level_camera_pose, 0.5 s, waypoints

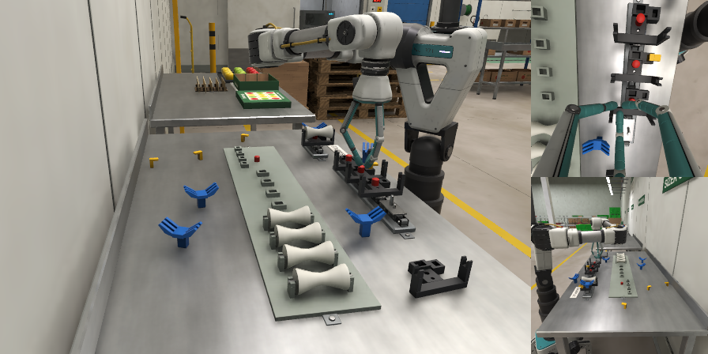R 240 332 951, 0 100 0, 96 0 -27, 10, tips 0 -11 200, 10 6 200, -9 6 199. Base. Camera 438, 1 37 93, 100 -2 0
R560583488500600500596500473010t500500500i500500500m500500500 B500500500

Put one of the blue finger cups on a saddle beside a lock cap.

R510582481500600500594500533058t500476500i521512500m478512500
